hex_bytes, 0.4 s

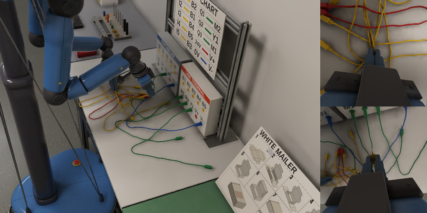R 9 997 1270, 37 92 15, 38 0 -93, 11. L -177 1158 1497, 21 80 -55, -93 0 -35, 5. Base. Camera 1182, 3 65 76, 100 -5 0

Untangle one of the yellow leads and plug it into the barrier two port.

800800800800800800FFF7A782D7BF800800800FEC800800800
